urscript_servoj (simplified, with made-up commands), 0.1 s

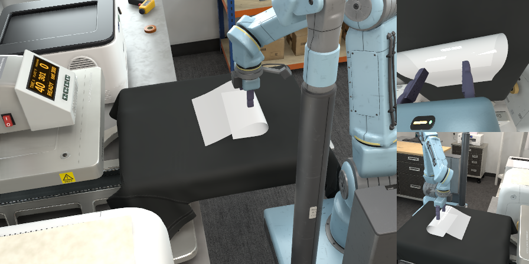R joints 6 10 45 120 -25 63 -67, 368 206 65, 0 0 -100, -100 -5 0, 72. Torso joints 512. Camera -650 412 848, 76 -5 -65, -13 -99 -9
servoj([0.1057, 0.1708, 0.7770, 2.0947, -0.4426, 1.0916, -1.1624])
rq_move(1)
set_torso([0.512])

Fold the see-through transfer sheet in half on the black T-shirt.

servoj([0.1170, 0.1792, 0.7574, 2.1383, -0.4338, 1.0304, -1.1260])
rq_move(0)
